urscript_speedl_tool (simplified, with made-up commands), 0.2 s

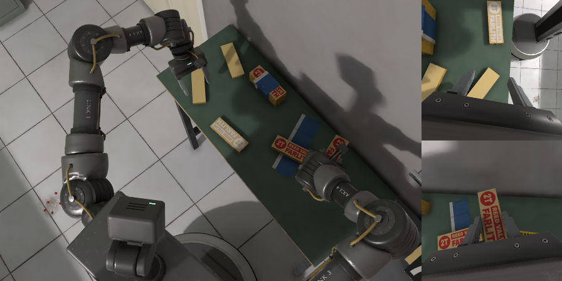R 252 1314 441, 38 77 52, 81 0 -58, 44. L -159 1310 701, 20 91 -37, -87 0 -49, 72. Base. Camera 1400, -8 93 36, 100 9 0

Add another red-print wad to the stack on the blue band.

right: speedl(in_tool([0.002, -0.053, -0.008, 0.47, 0.00, -0.57]), a=5)
right: rq_move(166)
left: speedl(in_tool([0.000, 0.000, 0.000, 0.00, 0.00, 0.00]), a=5)
left: rq_move(87)
set_base([0.000, 0.000, 0.00])
